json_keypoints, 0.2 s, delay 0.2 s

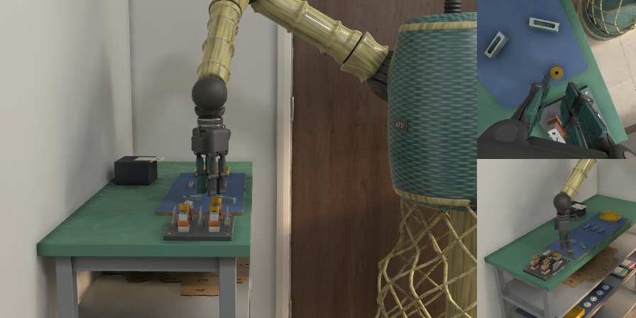R 693 -94 74, -1 0 -100, -36 93 0, 26. Camera 1219 1398 394, -37 -92 -16, -93 37 0
{"arm": {"points": [694.6, -93.1, 194.1, 701.6, -115.3, 74.1, 685.0, -71.9, 74.1]}}

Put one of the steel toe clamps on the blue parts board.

{"arm": {"points": [719.6, -74.1, 202.1, 709.4, -95.5, 82.2, 728.3, -53.0, 82.0]}}
